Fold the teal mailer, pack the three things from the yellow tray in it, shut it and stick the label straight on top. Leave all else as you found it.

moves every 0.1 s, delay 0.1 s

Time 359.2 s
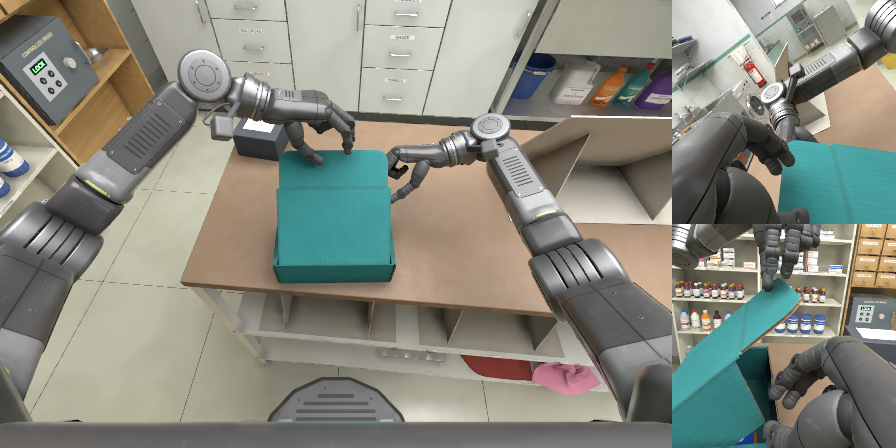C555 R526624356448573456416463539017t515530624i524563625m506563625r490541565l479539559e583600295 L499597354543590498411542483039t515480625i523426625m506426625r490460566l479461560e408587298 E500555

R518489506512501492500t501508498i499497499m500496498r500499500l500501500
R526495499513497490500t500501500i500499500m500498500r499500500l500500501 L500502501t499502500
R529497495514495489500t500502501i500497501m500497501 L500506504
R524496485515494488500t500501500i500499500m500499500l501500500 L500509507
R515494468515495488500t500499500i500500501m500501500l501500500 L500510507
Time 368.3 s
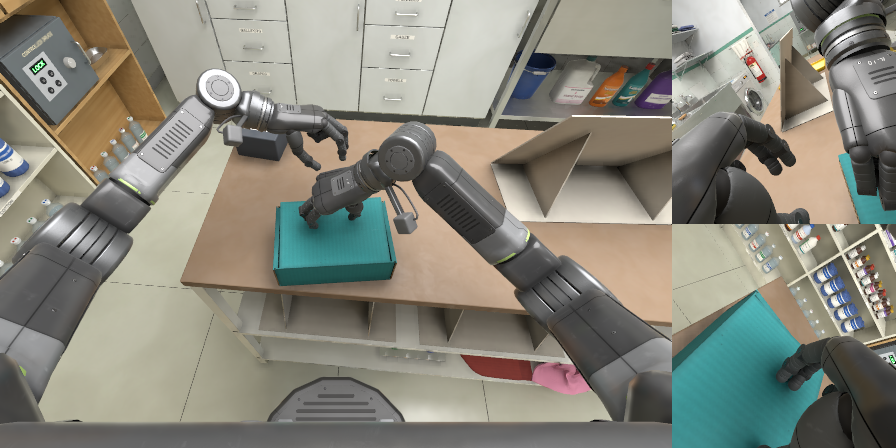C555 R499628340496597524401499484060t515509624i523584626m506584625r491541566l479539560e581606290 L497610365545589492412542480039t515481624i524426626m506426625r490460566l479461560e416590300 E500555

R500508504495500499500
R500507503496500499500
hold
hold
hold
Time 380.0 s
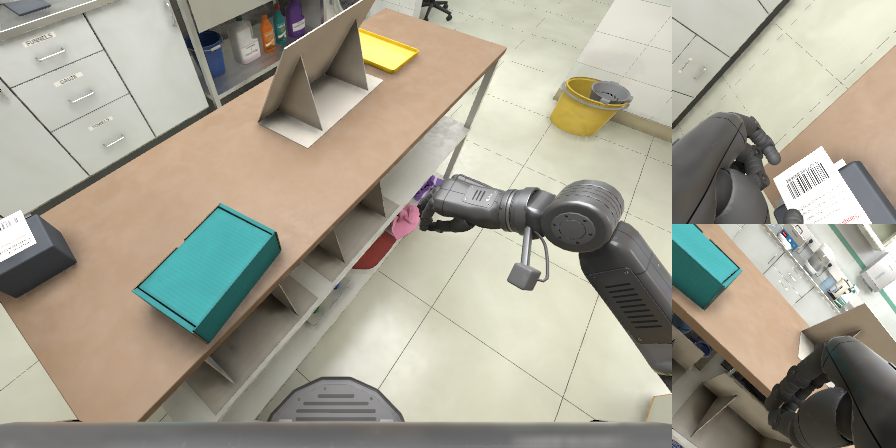C555 R542615329481594528419469549000t515542624i523551625m506550625r490541560l478541555e616606249 L329622340524594475565466432029t515484611i516423611m506457574r490460565l479461559e372567267 E500555

L502526500i500499500
L506519496
L508510492
L510503489
L509497490
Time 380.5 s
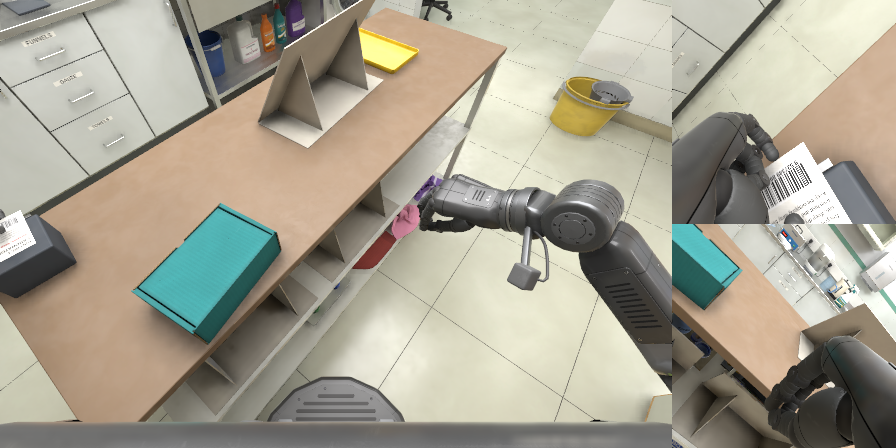C555 R542615329481594528419469549000t515542624i523551625m506550625r490541560l478541555e616606249 L331635339524594475565466433034t515487610i515420610m506456574r490460566l478461560e373571266 E500555

L506492494
L503489498
L501489501
L500490501t500499500i500501500
L500492500t501494500i501506499m500500499r500500499l501500499
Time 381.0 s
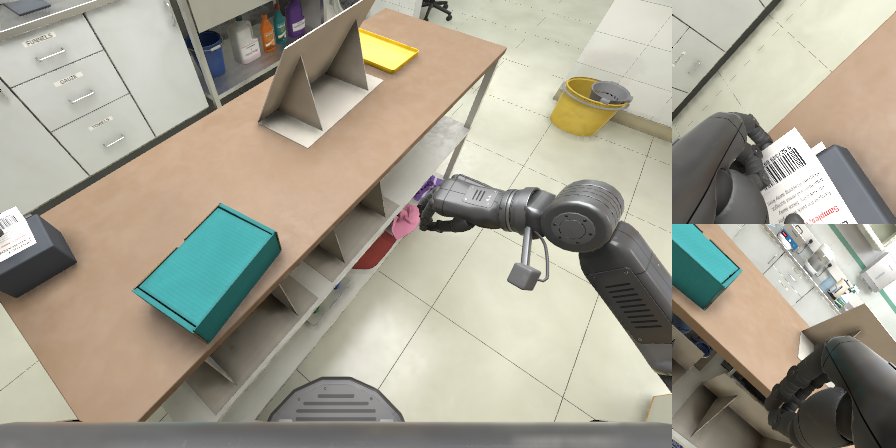C555 R542615329481594528419469549000t515542624i523551625m506550625r490541560l478541555e616606249 L333632337524594476566466433034t515487610i515420610m506457574r490460566l478461560e370570261 E500555

L500495499t501489498i502512497m500500497r500500497l501500497
L499497500t501483497i502517495
Lt500501497i499495500m500500502r500500501l500500501
L500499500t501504499m500500503
L499499501t501504499
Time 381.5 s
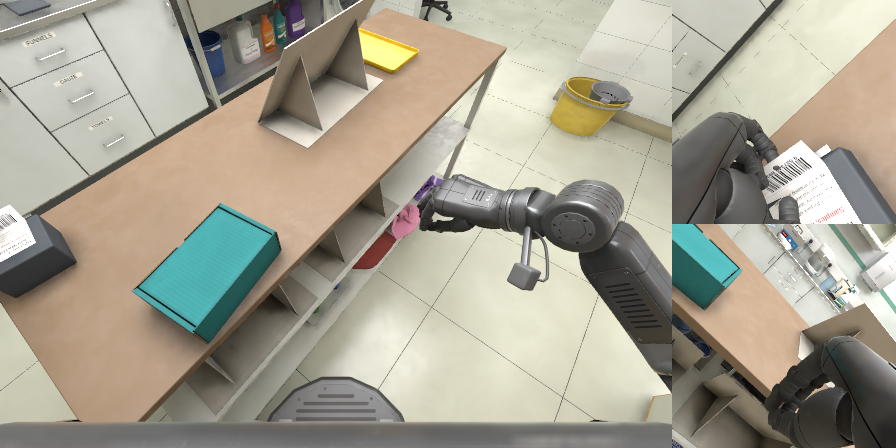C555 R542615329481594528419469549000t515542624i523551625m506550625r490541560l478541555e616606249 L332630337524594475565466433015t516474607i517431608m506457572r490460564l479461557e370569261 E500555

L498499501
L498499501t500496500
L499499502t500496500
L499498502
L499498502t501495500
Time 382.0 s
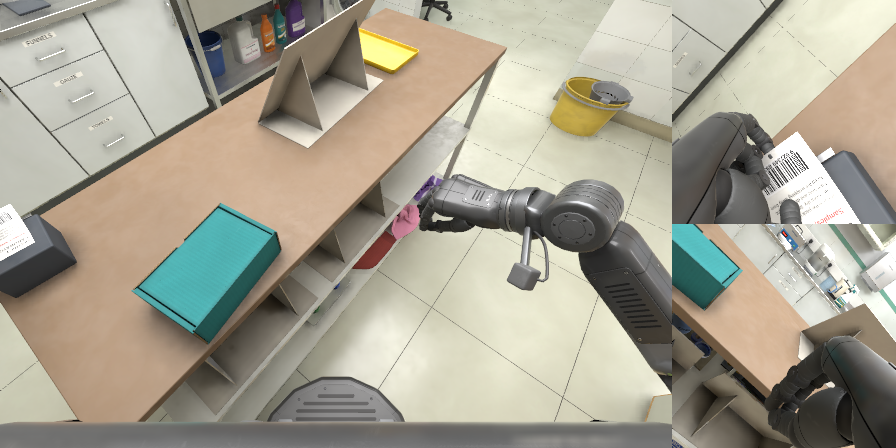C555 R542615329481594528419469549000t515542624i523551625m506550625r490541560l478541555e616606249 L331631337524594476565466433022t517476607i515421609m506457574r490460566l479461559e371570263 E500555

L499498502t500495500
L499499502
L498499501t500495500
L499499502
L499499502t500504500
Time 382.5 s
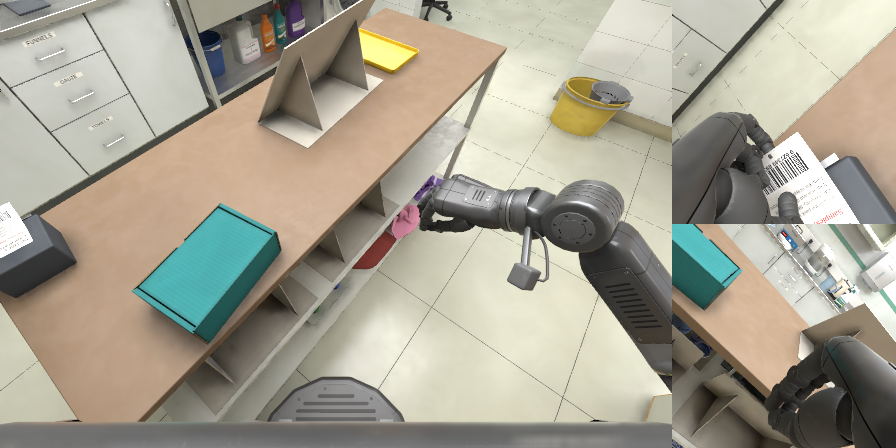C555 R542615329481594528419469549000t515542624i523551625m506550625r490541560l478541555e616606249 L330630338524594475565466433016t517469607i515421609m506457574r490460566l479461559e372570265 E500555

L499499502t500505500
L499499501t500504500
hold
Lt500499500
hold
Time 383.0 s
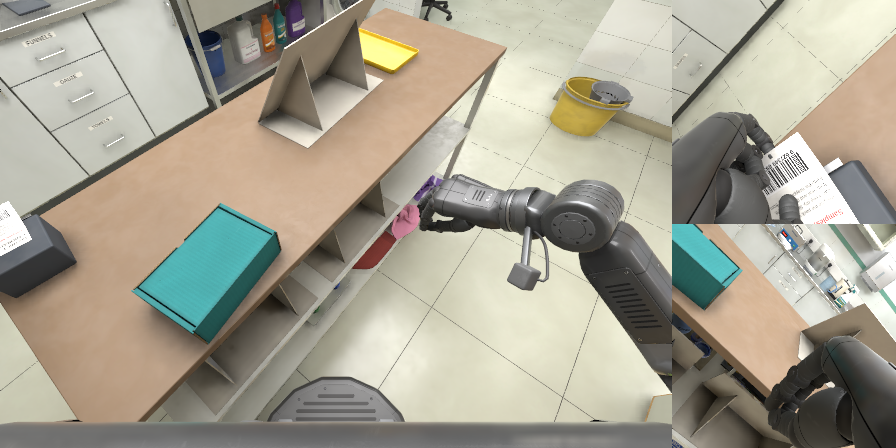C555 R542615329481594528419469549000t515542624i523551625m506550625r490541560l478541555e616606249 L329631339524594475565466433019t517472607i515421609m506457574r490460566l479461559e373570267 E500555

Lt500500499
Lt500501500
hold
Lt500504500i500501500
Lt500500499i501506499m500500499r500500499l500500499
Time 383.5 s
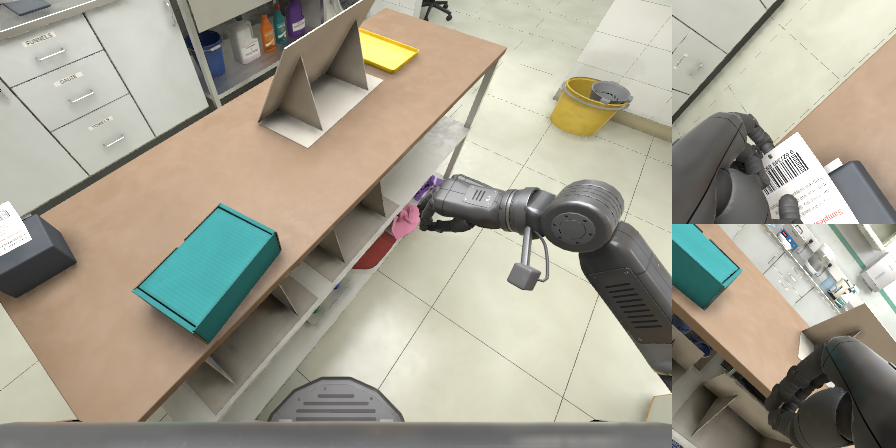C555 R542615329481594528419469549000t515542624i523551625m506550625r490541560l478541555e616606249 L329631339524594476565466433019t517473606i515421609m506457574r490460566l479461559e373570267 E500555

Lt500492496i502513496m500500497r500500497l500500497
Lt501484494i503519493l501500497
Lm500500497r500500497
L502498500t502488496i503515492m500500497r500500497l501499498
Lt501492498i502512493m500500497r500500497l500500498
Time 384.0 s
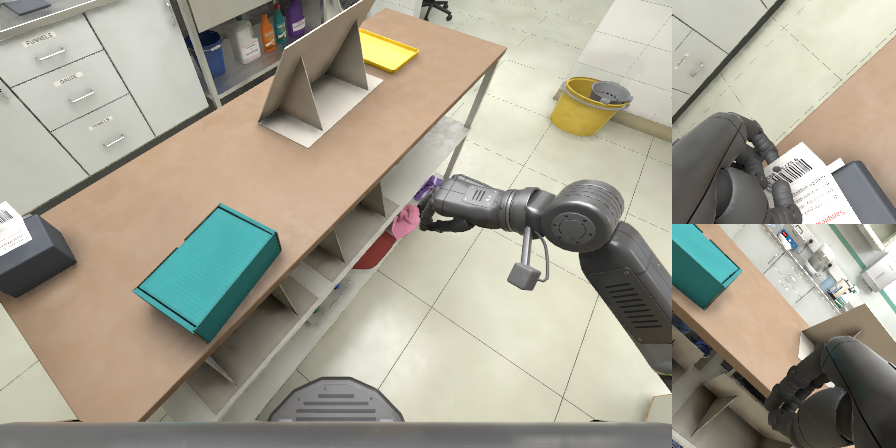C555 R542615329481594528419469549000t515542624i523551625m506550625r490541560l478541555e616606249 L329630339524594475566466433000t518459601i518436606m507457568r490460562l479461556e373570267 E500555

Lt501493498i502510494m500500497r500500497l500500498
Lt501493498i501508497m500500497r500500497l500500498
L502498499t501492498i502509497m500499498l500499498
L505492495502500502500t501491497i502511495m500499498r500499498l500499498
L509485489503500503500t502489495i503514493m500499499
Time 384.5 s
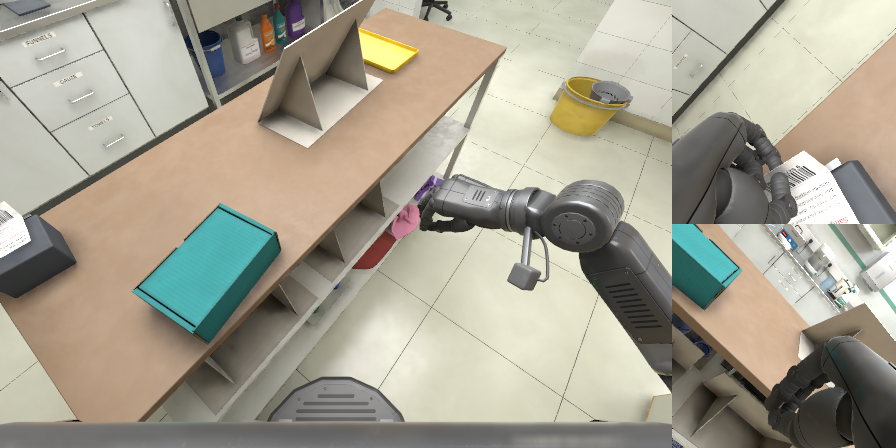C555 R542615329481594528419469549000t515542624i523551625m506550625r490541560l478541555e616606249 L329630339524594476566466433000t519454601i519441605m507456564r490460558l479460553e373570267 E500555

L512481485504500504500t501488494i502515492m500499499r500499499l500499499
L514480485505500505500t502488493i503515491r499499499l500499499
L516479485506500506500t502486492i503516490
L517479484507500506500t502486491r499499499
L517480484508500507500i502517489r500499499
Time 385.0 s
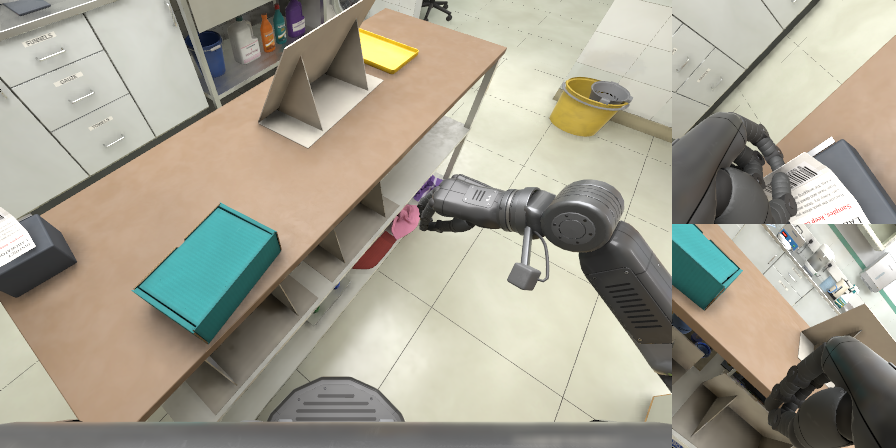C555 R542615329481594528419469549000t515542624i523551625m506550625r490541560l478541555e616606249 L336621332514598484568479430000t519453603i520442607m506455563r490458557l478458551e366561249 E500555

L517480484508500507500
L518480483509500508500
L518480483510500509500
L518482482510500509500e506464475
L519484482511500510500e507470475
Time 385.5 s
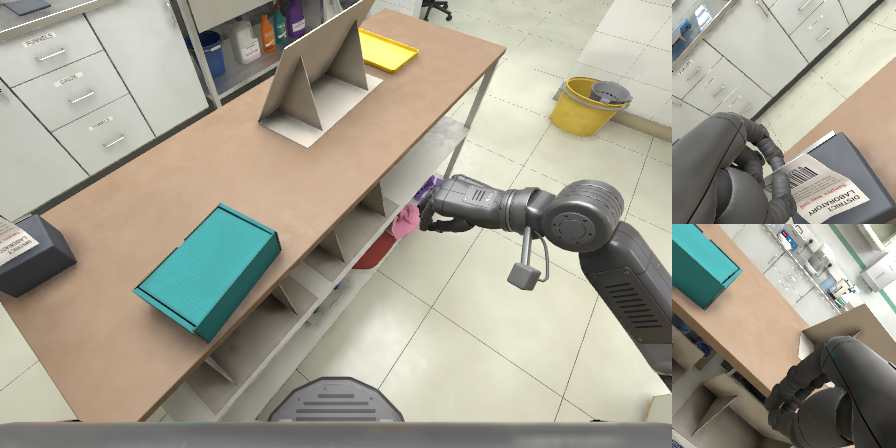C555 R542615329481594528419469549000t515542624i523551625m506550625r490541560l478541555e616606250 L343611324499600501570501428000t518453604i520442608m506455563r490458556l478458551e365539233 E500555

L521485480512500511500e508475475
L524487483512501510500
L531491503507506506500
L538495526502510502500
L541498538500513500500
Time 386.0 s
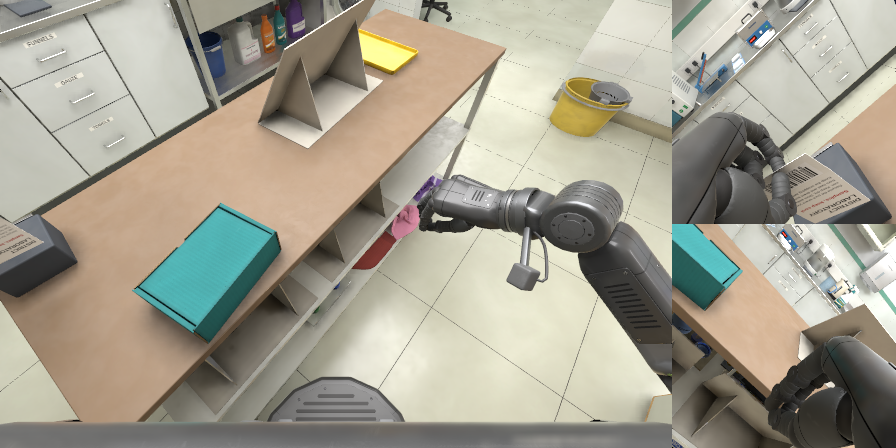C555 R542615329481594528419469549000t515542624i523551625m506550625r490541560l478541555e616606250 L356605321484597518564524427000t518453604i520442608m506455563r490458556l478458551e367529223 E500555

L544500539499513500500
L545499534499513500500
L547498530499513500500
L549497526500514499500
L551498523500513499500
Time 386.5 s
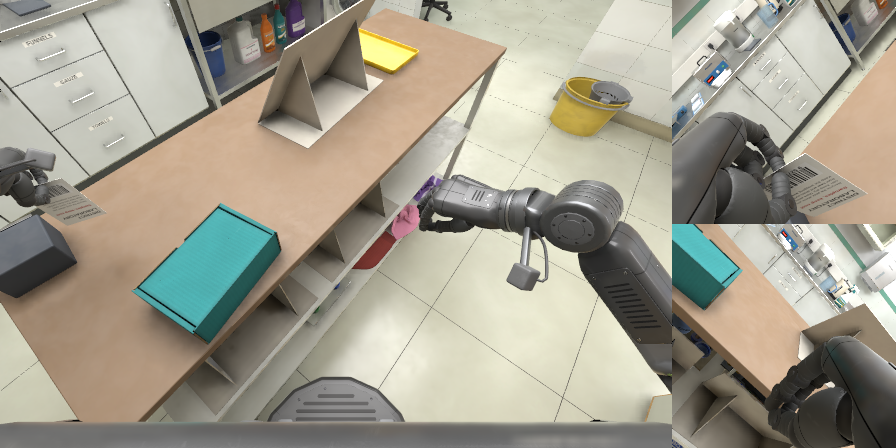C555 R542615329481594528419469549000t515542624i523551625m506550625r490541560l478541555e616606249 L379605338489597520545523414000t518453604i520442608m506455563r490458556l478458551e364544235 E500555

L553498519500513500500
L554498515500513500500
L555498511500513500500
L555499507499513500500
L556498502499513500500
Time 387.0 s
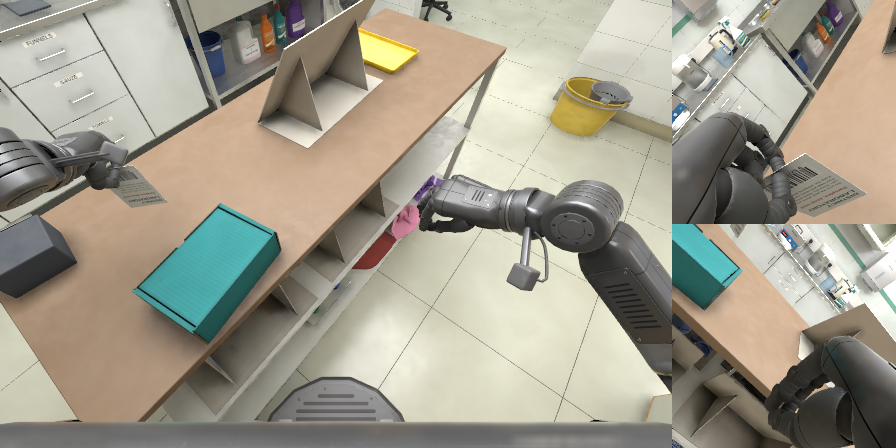C555 R542615329481594528419469549000t515542624i523551625m506550625r490541560l478541555e616606249 L406604346494598521524522405000t518453604i520442608m506455563r490458556l478458551e365561249 E500555

L556499498499514499500e510518525
L555499495500514499500
L551498494500512500500
L534498496500508500500
L513499499
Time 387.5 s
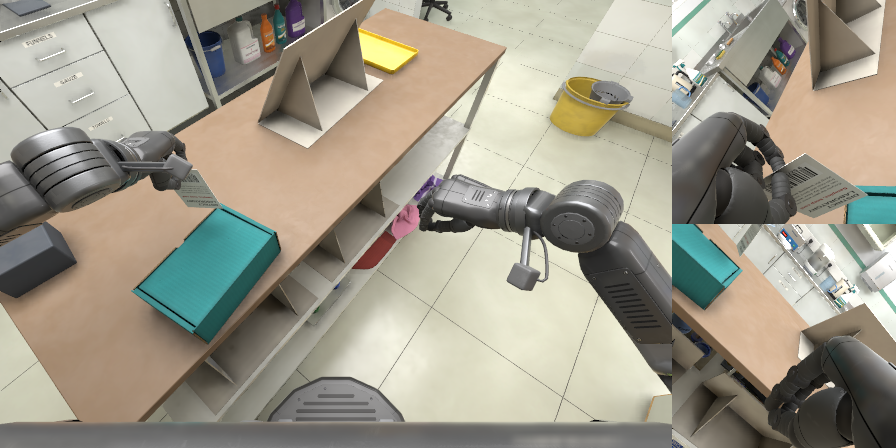C555 R542615329481594528419469549000t515542624i523551625m506550625r490541560l478541555e616606249 L434604345499598521502521402000t518453604i520442608m506455563r490458556l478458551e371572262 E500555

hold
hold
hold
hold
L500500500
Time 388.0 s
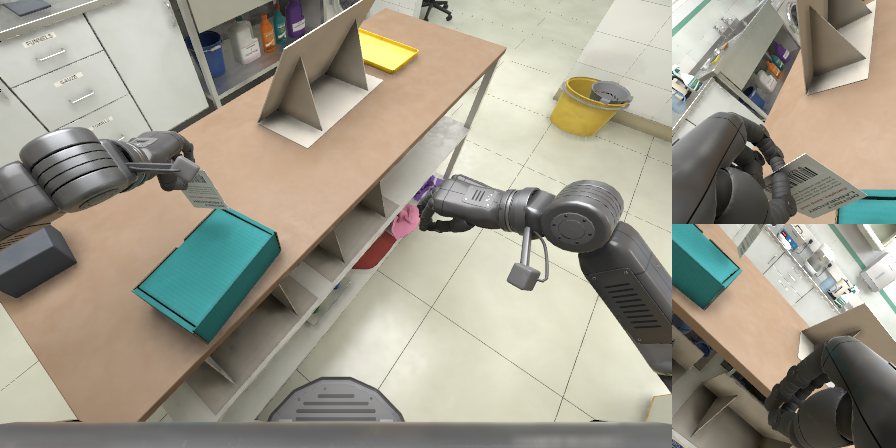C555 R542615329481594528419469549000t515542624i523551625m506550625r490541560l478541555e616606249 L435604345500598521500521402000t518453604i520442608m506455563r490458556l478458551e372573264 E500555

L499500500
L499500500
hold
hold
B501499504
B504496516
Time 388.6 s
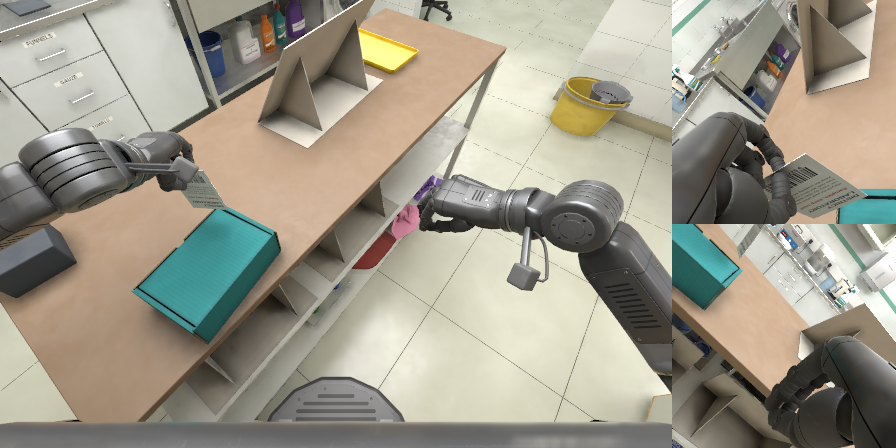C555 R542615329481594528419469549000t515542624i523551625m506550625r490541560l478541555e616606249 L435604345500598521501521402000t518453604i520442608m506455563r490458556l478458551e372573263 E500555

B507492534
B510489550
Lt504487491i503517488r500499500 B513486560
B515485565
B515485566
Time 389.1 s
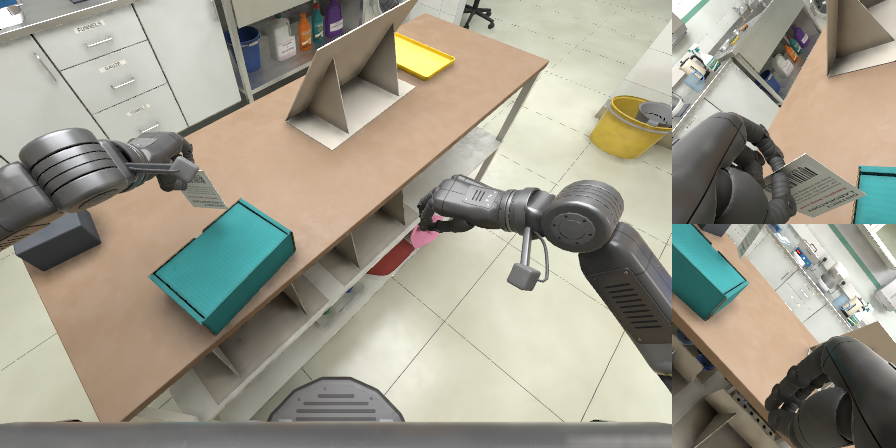C555 R542615329481594528419469549000t515542624i523551625m506550625r490541560l478541555e616606250 L435604345500598521501521402000t518453604i519442608m506455563r490457556l478458551e372573264 E500555

B513486560
L499500500 B510488550
B507492536
B504496518
B502497511
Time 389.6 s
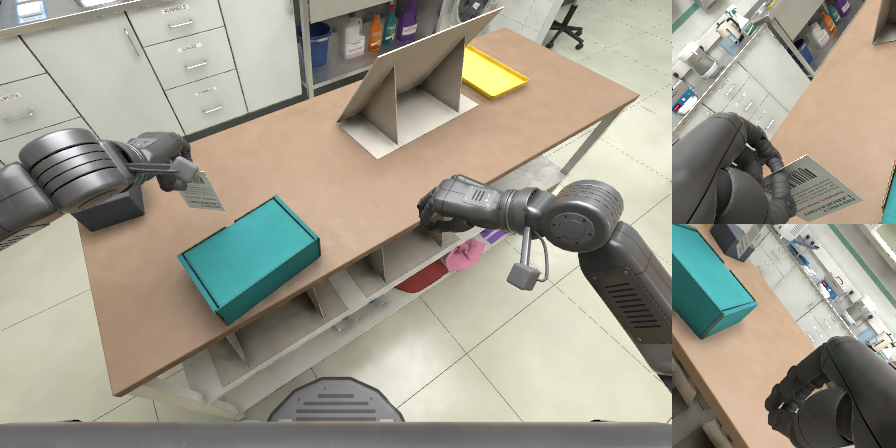C555 R542615329481594527419469549000t515542624i523551625m506550625r490541560l478541555e615606249 L435604344500598521500521402000t518453604i518442608m506455563r490457556l478458551e371573263 E500555

B502495518
B504490536
B506485552
B508481563
B509480566
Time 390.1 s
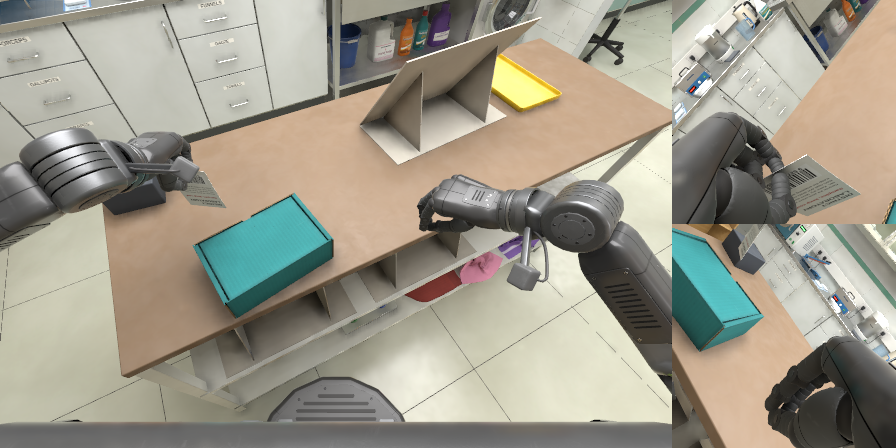C555 R542615329481594528418469549000t515542624i523551625m506550625r490541560l478541555e617606250 L435604345500598521501521402000t518453604i518442608m506455563r490457556l478458551e373573264 E500555

B509480566
B507484557
B506487547
B504492530
B501496514
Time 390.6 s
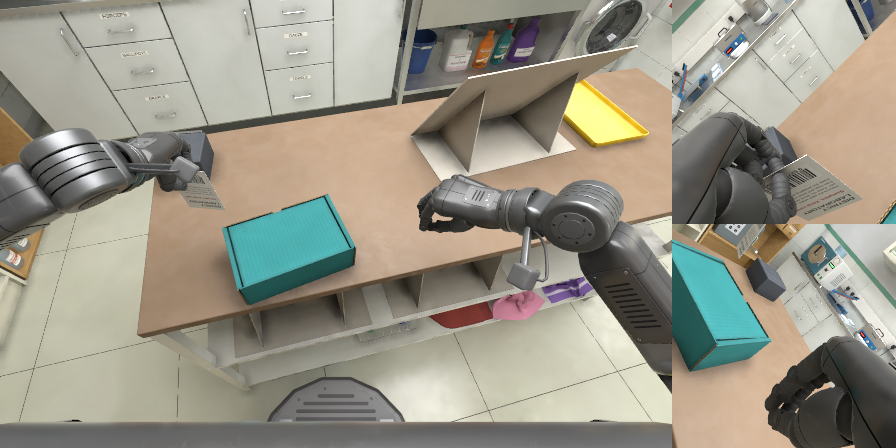C555 R542615329481594528419469549000t515542624i523551625m506550625r490541560l478541555e615606249 L435604345499598521500521402000t518454604i518442608m506455563r490457556l478458551e371573263 E500555

B500496511
B500492524
B501487542
B501482556
B501479564
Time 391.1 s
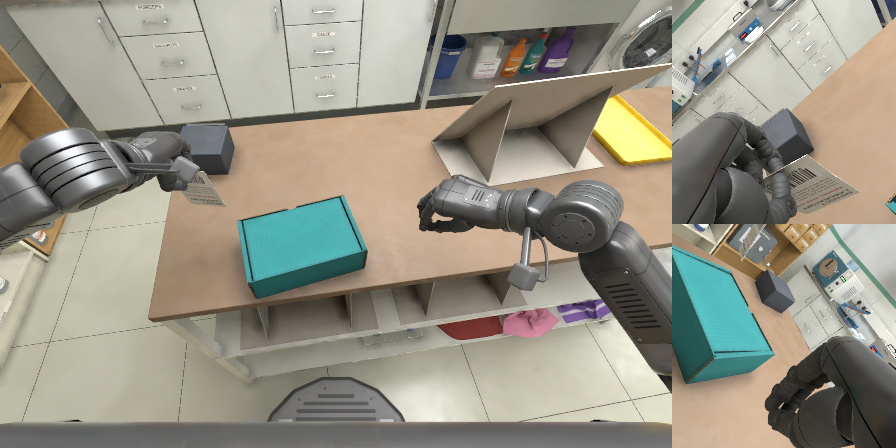C555 R542615329481594528418469549000t515542624i523551625m506550625r490541560l478541555e617606249 L435604345500598521501521402000t518454604i518442608m506455563r490457556l478458551e373573264 E500555

B501478567
B501480563
B501482554
B501487540
B501493524
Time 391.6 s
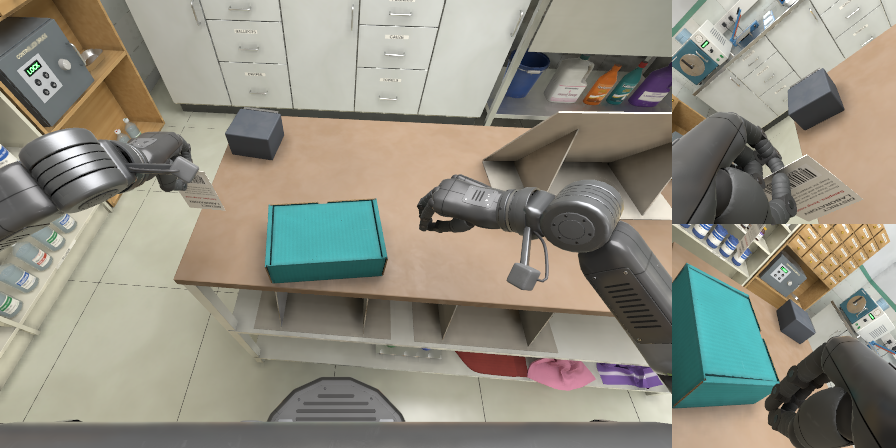C555 R542615329481594528419469549000t515542624i523551625m506550625r490541560l478541555e615606250 L435604345499598521500521402000t518454604i518442608m506455563r490457556l478458551e371573264 E500555

hold
hold
hold
hold
hold
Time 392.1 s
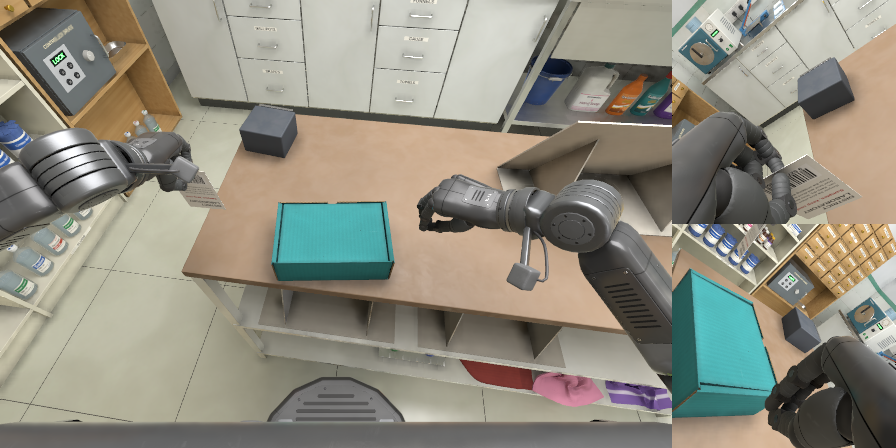C555 R542615329481594528419469549000t515542624i523551625m506550625r490541560l478541555e616606249 L435604345500598521501521402000t518454604i518442608m506455563r490457556l478458551e372573263 E500555

hold
R485511496502500499500 L520500496494500500500
R471520492503501498500 L538501493489500500500
R475516494 L549501491486500500500
L548501492486499500500
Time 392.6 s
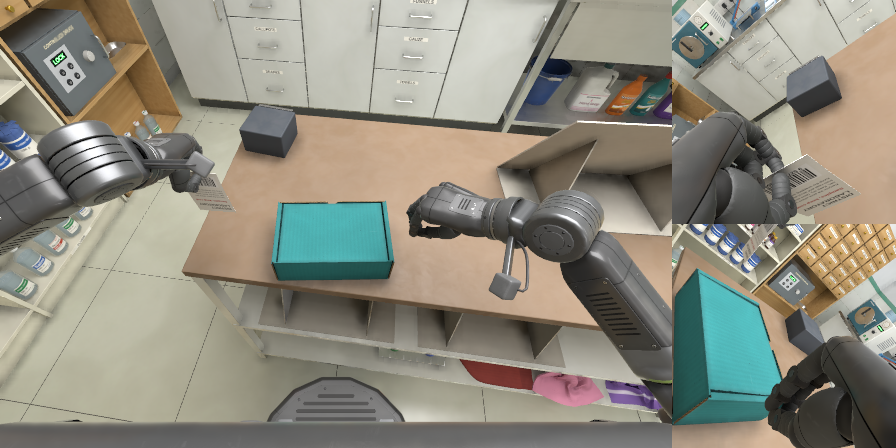C555 R536619328482594530418469549000t515542624i523551625m506550625r490541560l478541555e612610249 L442604343500599514501514401000t518454604i518442608m506455563r490457556l478458551e377577271 E500555

L549500491486500500500
R501499499 L549501490486500500500
L548501490486500500500e543502539
L548501490486500500500e539490537
L547501491487500500500e535478534
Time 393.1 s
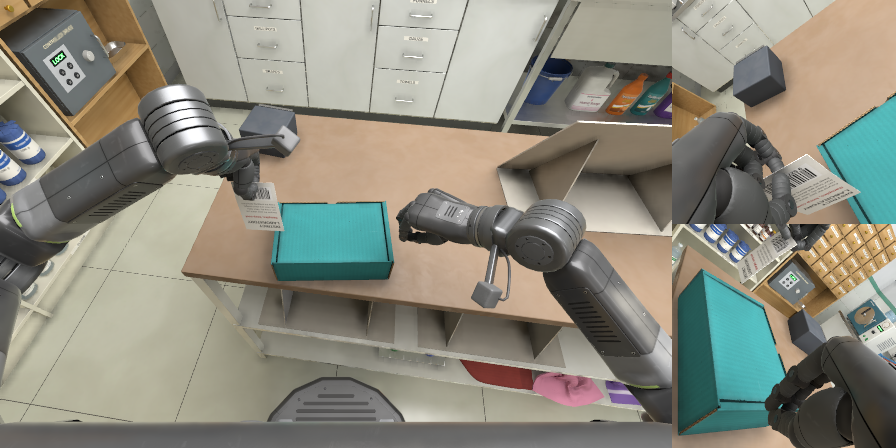C555 R534621327483594530418469549000t515542624i523551625m506550625r490541560l478541555e610612248 L467605337500599488501488401000t518454604i518442608m506455563r490457556l478458551e398583293 E500555

L547501491487499500500e534471532
L547502490486499500500e535470529
L544502490487500499500e535472524
L527500494492500499500e521483513
Le508492505
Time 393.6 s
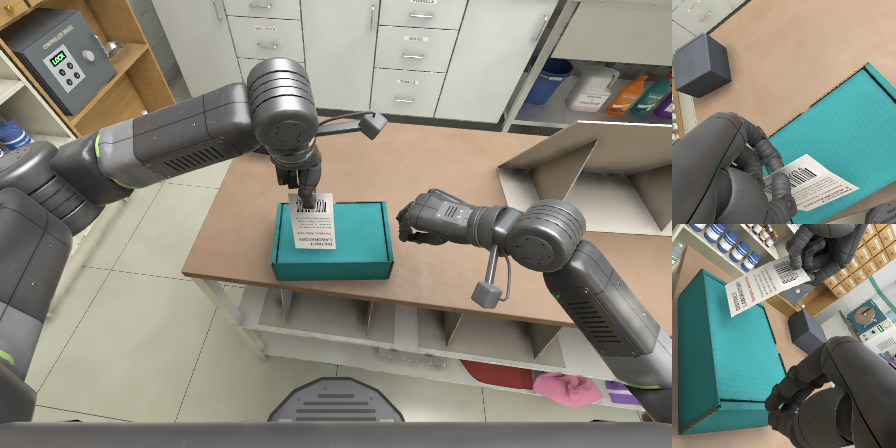C555 R534621327483594530418469549000t515542624i523551625m506550625r490541560l478541555e610612248 L492606331500594465502465406000t518454604i518442608m506455563r490457556l478458551e416570309 E500555

L499499499
hold
hold
hold
L501504499503497504500e505494503
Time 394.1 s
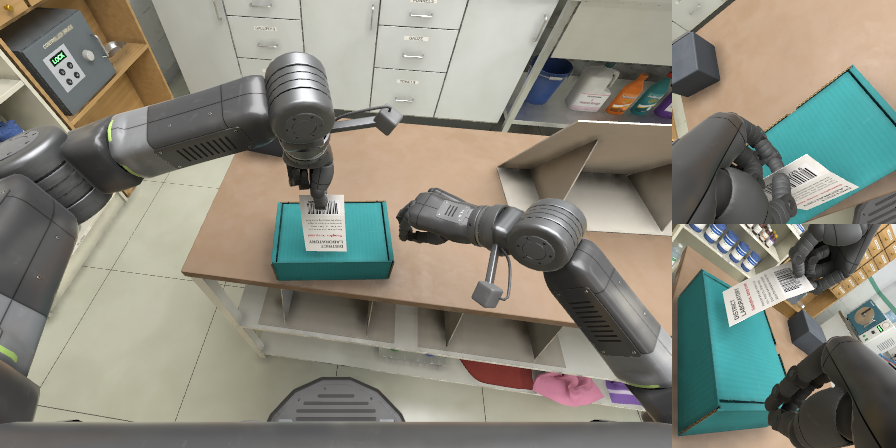C555 R534620327483594530418469549000t515542624i523551625m506550625r490541560l478541555e610611248 L494606331501593463502463407000t518454604i518442608m506455563r490457556l478458551e418568311 E500555

L502509499505495508500e511488506
L502512498506495508500e511492505
L501513500504497505500e509498503
L500513507502498502500
L499512514
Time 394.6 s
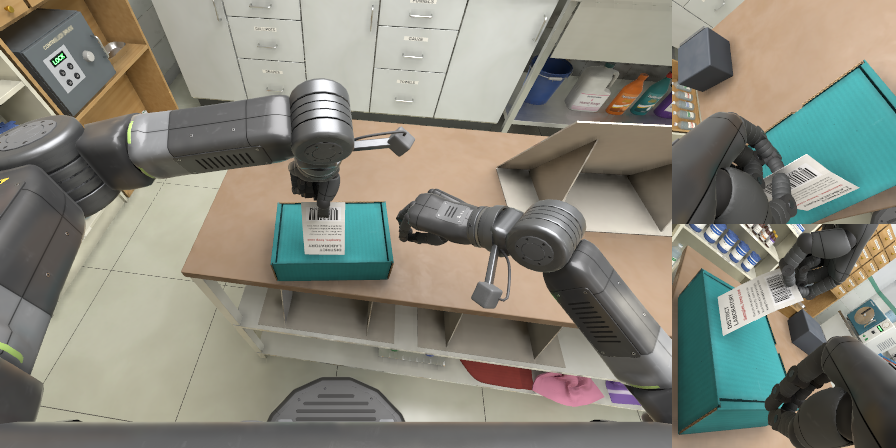C555 R534621327483594530418469549000t515542624i523551625m506550625r490541560l478541555e610612248 L495611331494595469511469405000t518454604i518442608m506455563r490457556l478458551e422565313 E500555

L498513516500500500500t503485490i504516489
L498513516
L498514514
L499515513
L499516511
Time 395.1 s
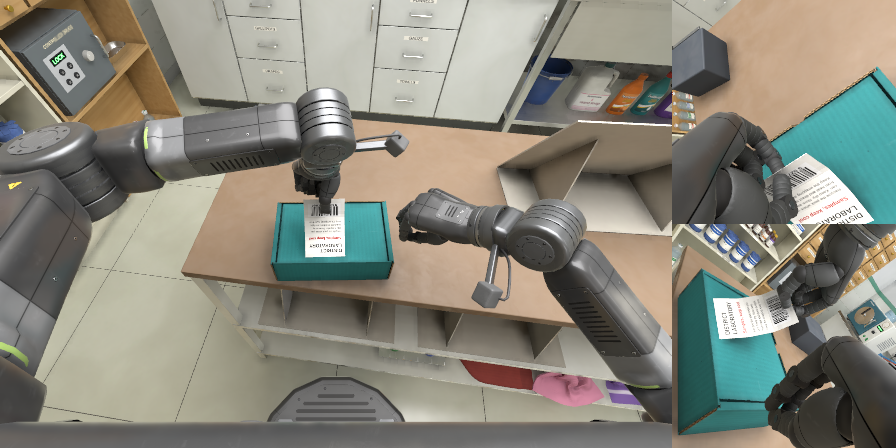C555 R534621327483594530418469549000t515542624i523551625m506550625r490541560l478541555e610611248 L495618339493595469512469405000t519454604i518442608m506455563r490457556l478458551e423568312 E500555

L499518509
L499519507
L499518505
L500511503
hold
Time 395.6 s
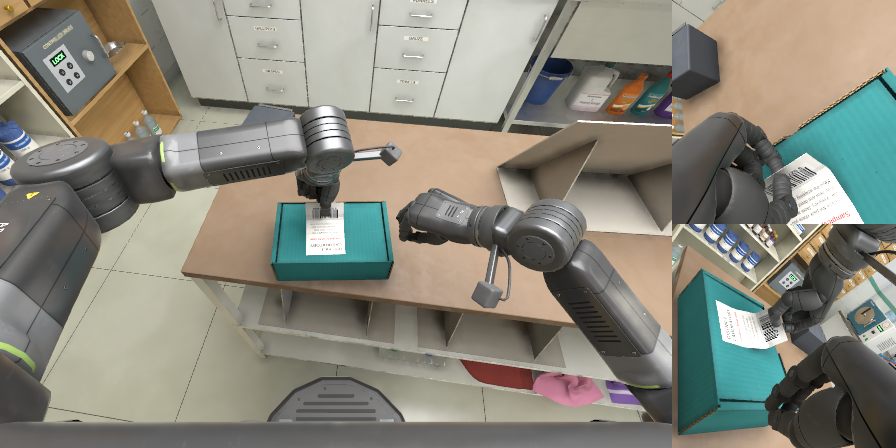C555 R534621327483594530418469549000t515542624i523551625m506550625r490541560l478541555e610611248 L495628344493595469511469405000t519454604i518442608m506455563r490457556l478458551e424572312 E500555

hold
L499499499
hold
hold
hold
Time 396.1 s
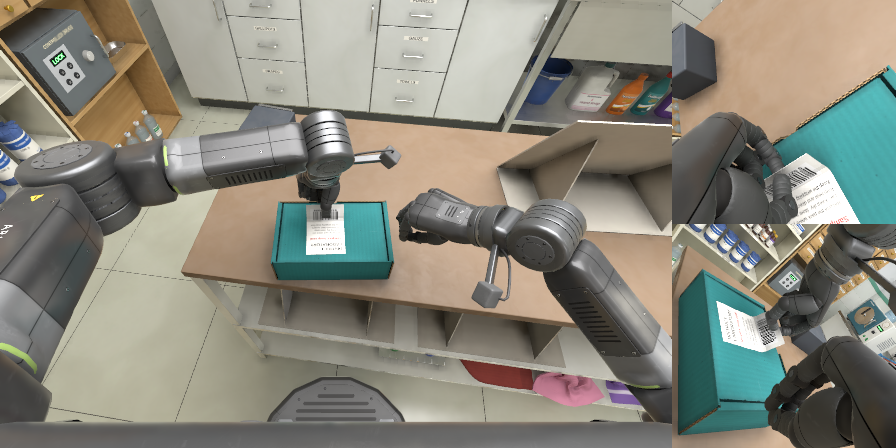C555 R534621327483594530418469549000t515542624i523551625m506550625r490541560l478541555e610611248 L495629344494595469511470405000t519454604i518442608m506455563r490457556l478458551e425573311 E500555

L498499498
hold
hold
hold
R476501499506500500500
R454502499512500499500
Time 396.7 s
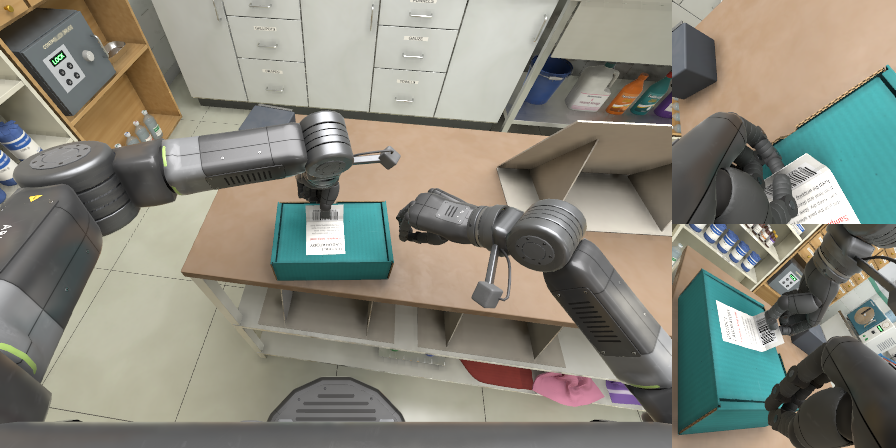C555 R534621327483594530419469549000t515542624i523551625m506550625r490541560l478541555e610611248 L494629344494595469511470405000t519454604i518442608m506455563r490457556l478458551e424573311 E500555

R442502498515500499500e451533499
R442502498516500500500e447531493
R443506497515501501500
R448509498514501501500
R464516498510501500500
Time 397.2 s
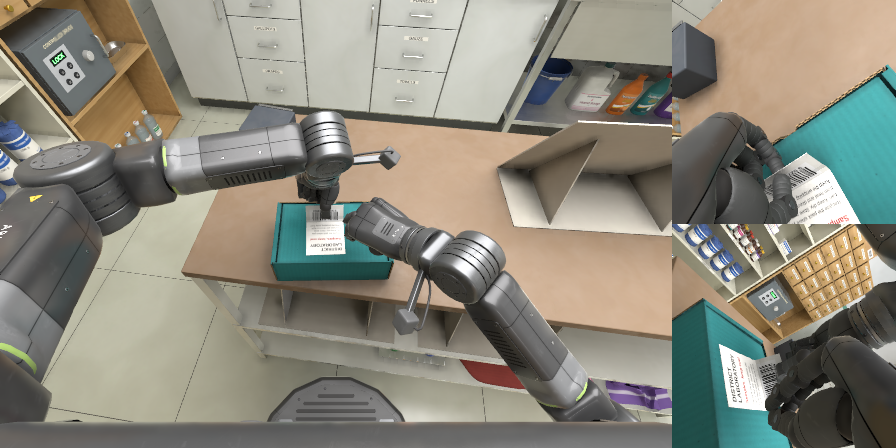C555 R508623327483584552419458541000t515542624i523551625m506550625r490541560l478541555e587626246 L495629344494595469511470405000t519454604i518442608m506455563r490457556l478458551e425573311 E500555

R484521499
R496518499502500500500
R500512500
R501507500
R501508499t502514494i498492497m500493496r500500501
